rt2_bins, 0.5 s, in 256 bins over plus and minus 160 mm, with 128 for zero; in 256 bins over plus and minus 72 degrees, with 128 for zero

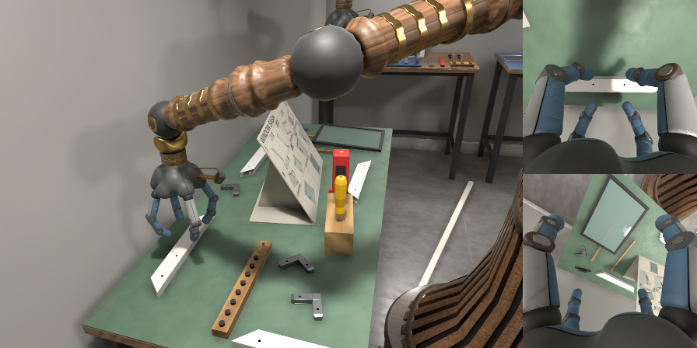R 627 -284 334, 0 0 -100, 0 100 0, 195, tips 0 -110 179, 109 0 179, 0 109 179, -109 0 179. L 701 589 92, 0 0 -100, -87 49 0, 84, tips 0 52 178, 52 0 179, 0 -51 179, -51 0 179. Base. Camera 83 1179 653, 48 -75 -46, -85 -52 -6

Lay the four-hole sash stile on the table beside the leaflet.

0 128 128 128 128 128 128 0 128 128 128 128 128 128 128 128 128 128 128 128 152 113 87 129 128 127 145 128 128 128 128 128 128 128 128 128 128 128 128 128 128 128
